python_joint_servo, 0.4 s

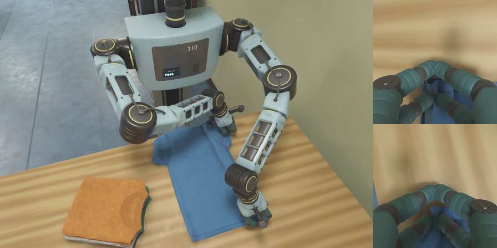R joints 83 -3 -109 110 -125 55 -40, 264 180 825, 12 45 -89, 97 -26 0, 0, tips 19 -4 131, 19 5 133, -19 7 132, -19 -8 133. L joints 91 7 -117 61 -106 70 -31, 631 111 835, 38 32 -87, 0 -94 -34, 0, tips 19 4 131, 19 -5 133, -19 -8 129, -19 7 128. Torso joints 660. Base. Camera 711 -173 1567, -57 19 -80, 30 95 1
right.servo_j([1.455, -0.058, -1.908, 1.916, -2.179, 0.958, -0.692])
right.gripper.move(0.000)
right.move_thumb(0.019, -0.004, 0.131)
right.move_index(0.019, 0.005, 0.133)
right.move_middle(-0.019, 0.007, 0.132)
right.move_ring(-0.019, -0.008, 0.133)
left.servo_j([1.589, 0.114, -2.048, 1.058, -1.857, 1.229, -0.545])
left.gripper.move(0.000)
left.move_thumb(0.019, 0.004, 0.131)
left.move_index(0.019, -0.005, 0.133)
left.move_middle(-0.019, -0.008, 0.129)
left.move_ring(-0.019, 0.007, 0.128)
torso.move(0.660)
base.move(0.000, 0.000, 0.000)

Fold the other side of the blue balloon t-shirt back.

right.servo_j([1.500, -0.068, -1.856, 1.922, -2.090, 0.964, -0.769])
right.move_thumb(0.019, 0.025, 0.112)
right.move_index(0.019, -0.037, 0.098)
right.move_middle(-0.019, -0.034, 0.099)
right.move_ring(-0.019, 0.034, 0.099)
left.servo_j([1.623, 0.223, -2.023, 1.159, -1.841, 1.190, -0.550])
left.move_thumb(0.019, -0.023, 0.112)
left.move_index(0.019, 0.036, 0.098)
left.move_middle(-0.019, 0.024, 0.105)
left.move_ring(-0.019, -0.024, 0.106)
